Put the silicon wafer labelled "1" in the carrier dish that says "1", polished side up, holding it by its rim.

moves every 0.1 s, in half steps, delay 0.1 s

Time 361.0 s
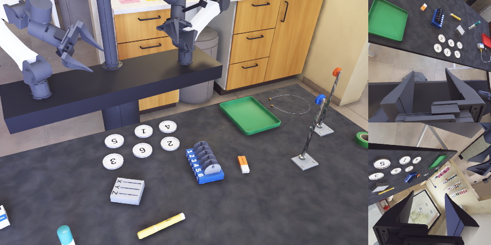C538 R436611468588546487542437565075 L505612510497578437427456448075

hold
L501504490500492507500
L502510473500478516500
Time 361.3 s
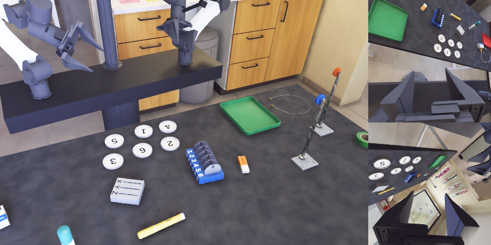C538 R436611468588546487542437565075 L505612510497578437427456448075

L504518453497464525500
L505524439496458533500
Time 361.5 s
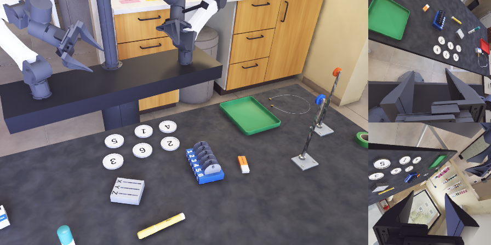C538 R436611468588546487542437566075 L505613507499577436435451442075

L504522430493452539500
L505514422494448544497
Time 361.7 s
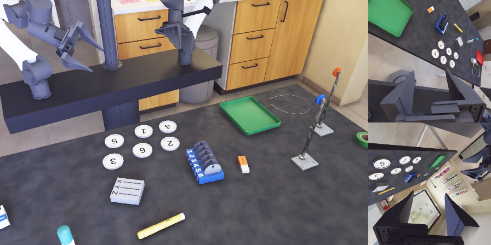C538 R436611468588546487542437566075 L506614502500576435447445436075

L505516420492448545500
L508516420494446544500
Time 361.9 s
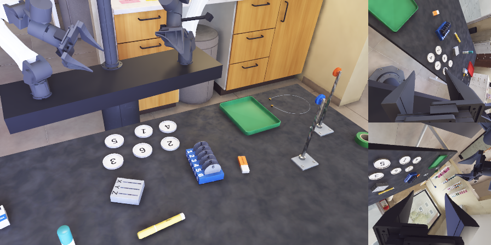C538 R436611468588546487542437565075 L507616493501574433473436428072

L507514419491446543500
L508514416491446543500
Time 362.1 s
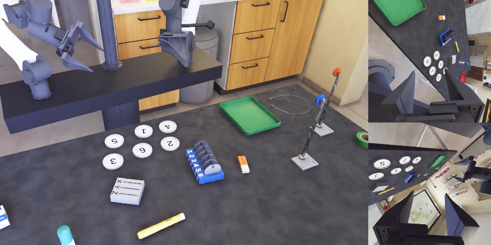C538 R436611468588546487542437565075 L507619486503574432496433426072

L509516418489446544500
L509516418492446545500
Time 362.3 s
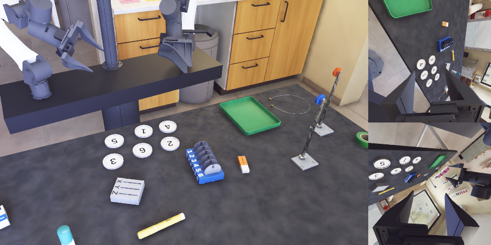C538 R436611468588546487542437565075 L508621479506572431520432430072

L507518419492446545500
L509520418492444545497
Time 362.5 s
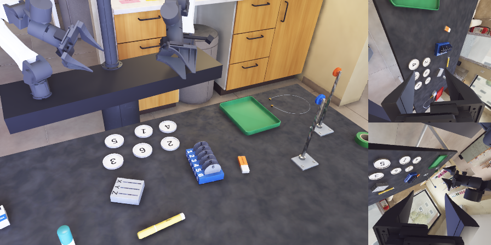C538 R436611468588546487542437565075 L509622474508572431536434435072

L507522419492444545500
L509524418492444545500
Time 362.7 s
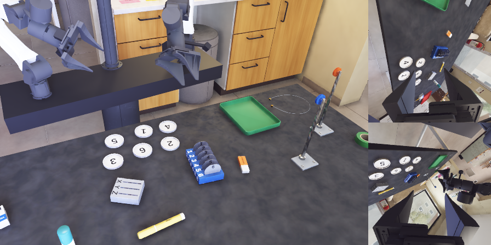C538 R436611468588546487542437566075 L510624466510572431557439445069

L510526419492444545500
L510530419492444545500
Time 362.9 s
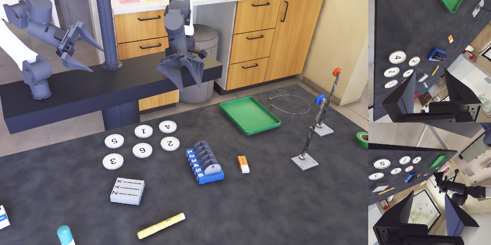C538 R436611468588546487542437565075 L511627457514572432578450463069

L510532424494444544500
L512536427495444543497
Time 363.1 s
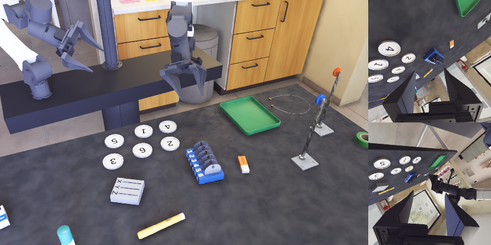C538 R436611468588546487542437565075 L512630450516573434590462480069

L513538432495446543500
L513538436496448540500
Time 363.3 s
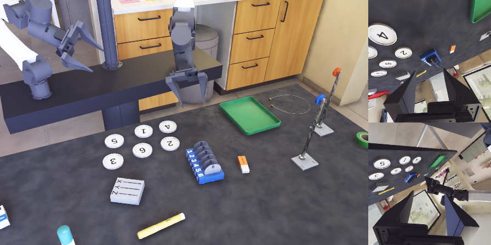C538 R436611468588546487542437565075 L513634443518574435597475498066

L511538444497454534500
L510536454497462530500
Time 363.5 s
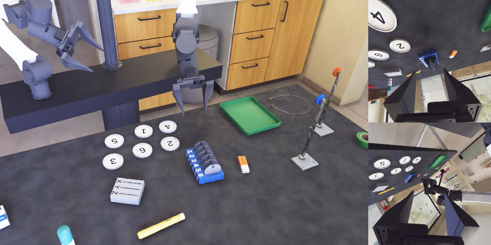C538 R436611468588546487542437565075 L514637437519575437598488516066

L508532467499474522500
L508524472498486513500
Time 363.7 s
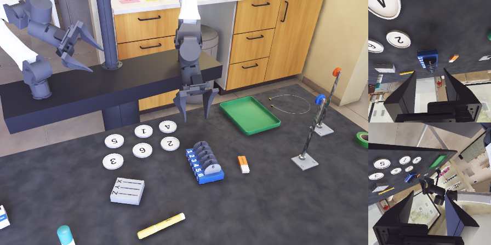C538 R436611468588546487542437566075 L514639434520576438597495525066

L504516476
hold
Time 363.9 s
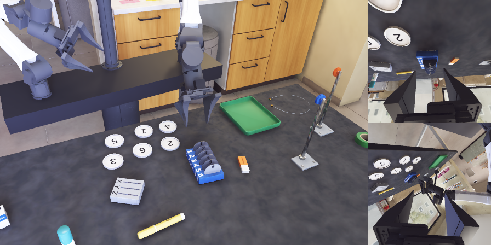C538 R436611468588546487542437565075 L515642431519577439595500530066

hold
hold
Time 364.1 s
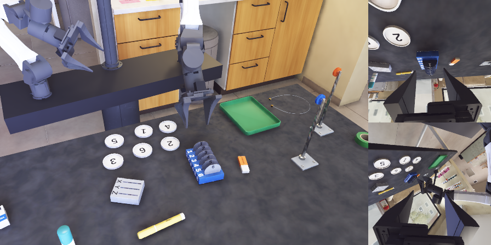C538 R436611468588546487542437565075 L515642431519577439595500530066

hold
L508518479500502500500
L513536464501504497500
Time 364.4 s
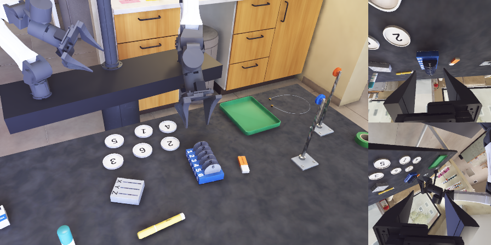C538 R436611468588546487542437565075 L515642431519577439595500530066

L515548456502506496500
L515550458504506495496
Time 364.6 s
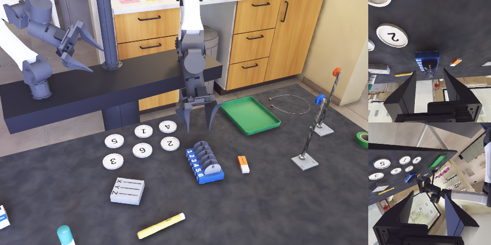C538 R436611468588546487542437566075 L517646427519577439596499529066

L513542459
L512536465
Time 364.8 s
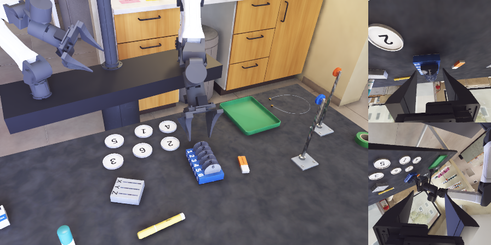C538 R436611468588546487542437565075 L518650424519578440596497527062

L511528472
L508522479
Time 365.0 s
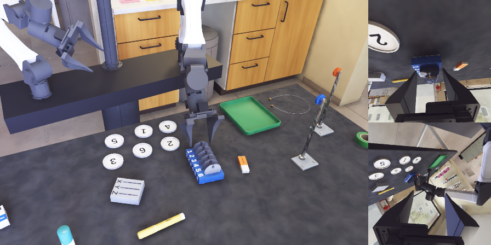C538 R436611468588546487542437565075 L518653421519578440596497527062

L505514485
hold
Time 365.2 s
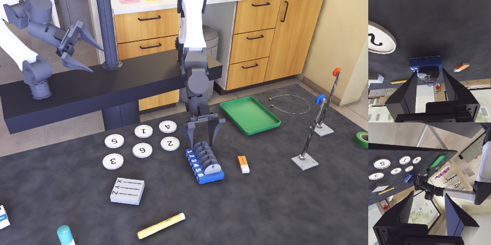C538 R436611468588546487542437565075 L519655420520578440596497527062

hold
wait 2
L502504492498502501497
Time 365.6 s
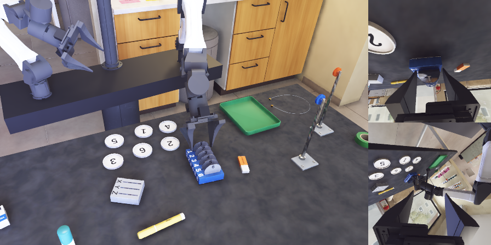C538 R436611468588546487542437565075 L519655420520578440596497527062

L502504492498502501496
hold
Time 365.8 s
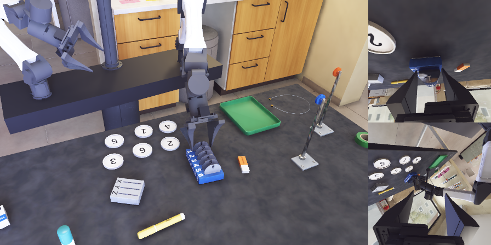C538 R436611468588546487542437565075 L519655420519578440596497527058

L503504493500500500497
hold
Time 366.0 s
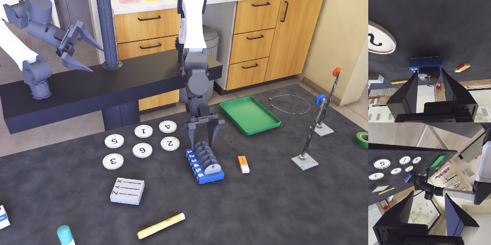C538 R436611468588546487542437565075 L519655419519578440596497527055

L504504495500500500497
hold
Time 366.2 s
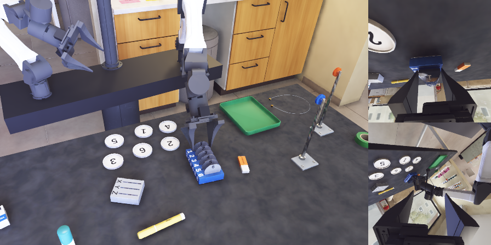C538 R436611468588546487542437565075 L519655419519578440596497527052

L502508496500500500497
hold
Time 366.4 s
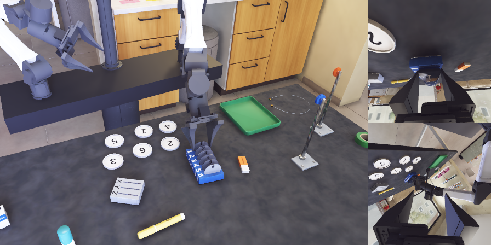C538 R436611468588546487542437565075 L519655419519578440596497527050

L503506498
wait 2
L504476495497500499500
L505442492496500500500
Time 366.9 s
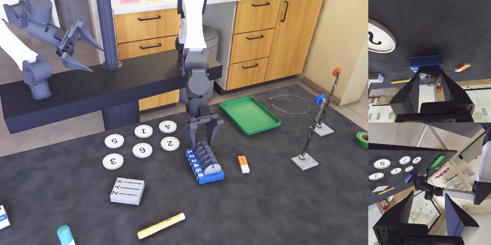C538 R436611468588546487542437565075 L519655419519578440596497527050

L503414493
L498400497497502499500
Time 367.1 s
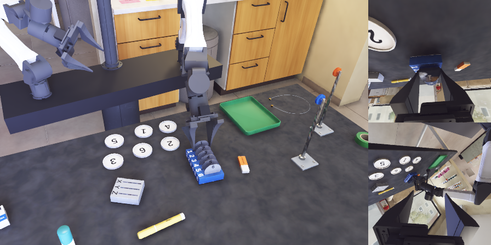C538 R436611468588546487542437565075 L519654419519578440596497527050

L472412508507508500500
L446436523520516502500
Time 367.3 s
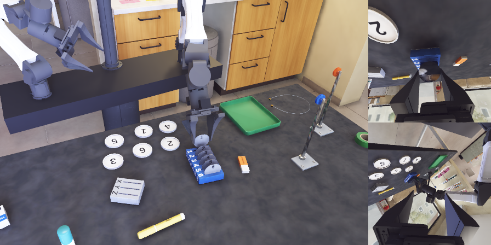C538 R436611468588546487542437565075 L519646419519579441596497526050

L415460542530522503500
L398480552533524504500
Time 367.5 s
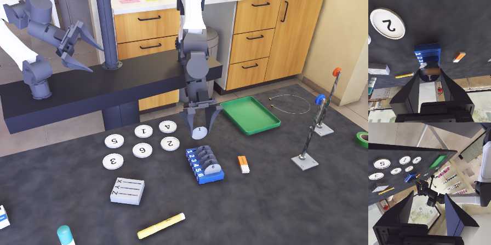C538 R436611468588546487542437565075 L515641422516583446597496522050

L391504559535522504500
L393522562537520503500
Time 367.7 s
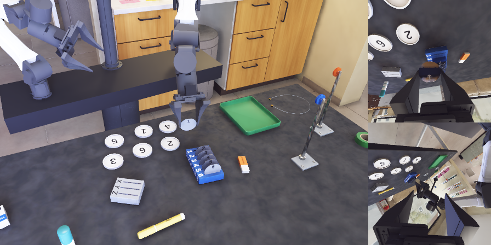C538 R436611468588546487542437565075 L505637427511588453599495514050

L398530564539520502500
L402532562539520502500
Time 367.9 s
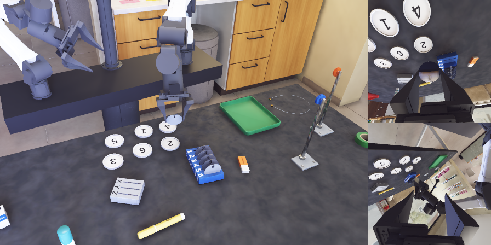C538 R436611468588546487542437565075 L495638432507593463600495506050

L405534555537520503500
L413538550534520503500
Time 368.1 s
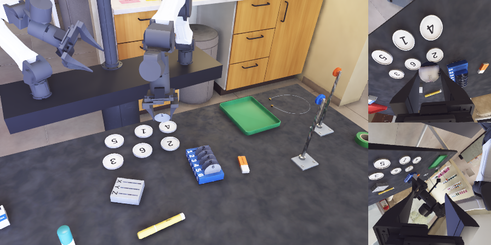C538 R436611468588546487542437565075 L486641438504597475600495499050

L430544540527516502500
L449550531522512501500
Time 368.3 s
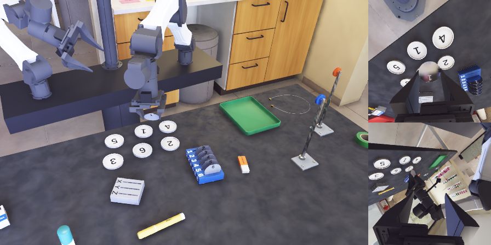C538 R436611468588546487542437565075 L479643442502599484600496493050

L466544521513508502500
L483532510504502502500
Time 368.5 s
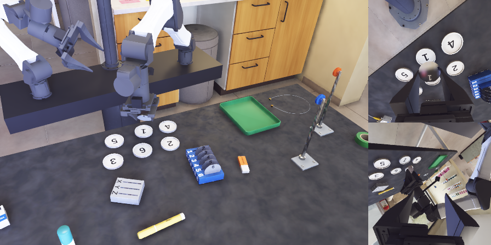C538 R436611468588546487542437565075 L472648446501600493599498487050

L490520503
L498512504
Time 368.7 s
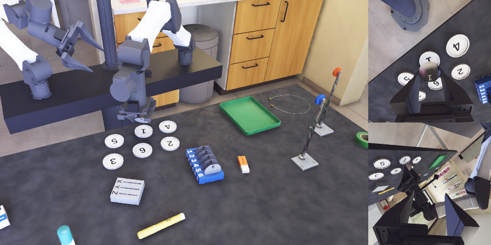C538 R436611468588546487542437566075 L470651447500600494599499485050

L498502501500500500500
hold
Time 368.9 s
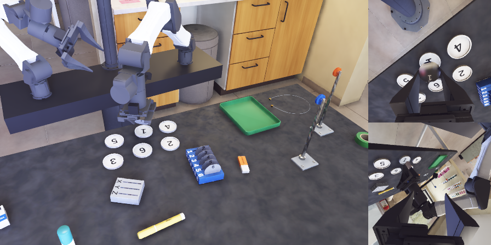C538 R436611468588546487542437566075 L470652447500600495599499485050

hold
L504502502499498503500
L508506505498498504500
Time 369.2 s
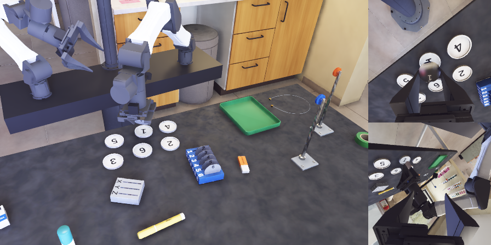C538 R436611468588546487542437565075 L470653447500600495599499486050

L505508509
L507506508
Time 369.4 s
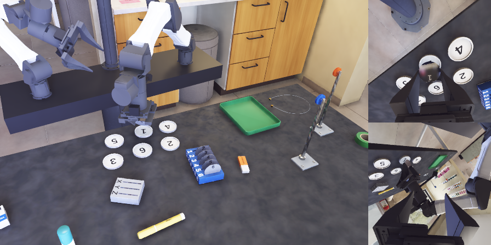C538 R436611468588546487542437565075 L471655449500600495599500486050

L500500504495500503500
L494496506495502503500
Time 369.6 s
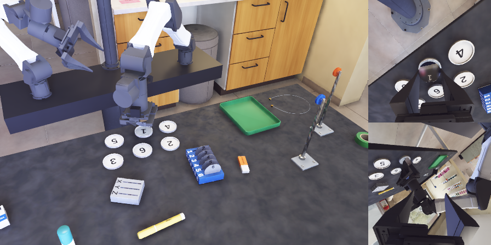C538 R436611468588546487542437566075 L471657450500600495599500486050

L495496503497502502500
L498502504
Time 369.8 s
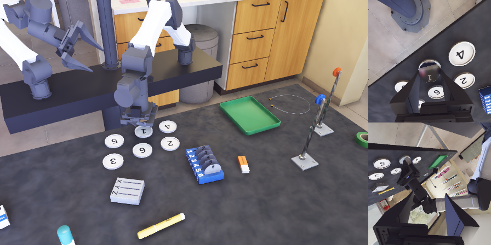C538 R436611468588546487542437565075 L471657450499600494599500486050

L499508498500500500500
L502518492
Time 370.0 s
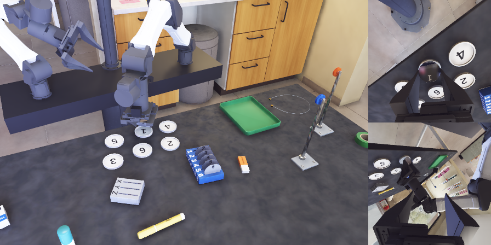C538 R436611468588546487542437565075 L471657450499600494599500486050

L501520490
L502522492501500502500
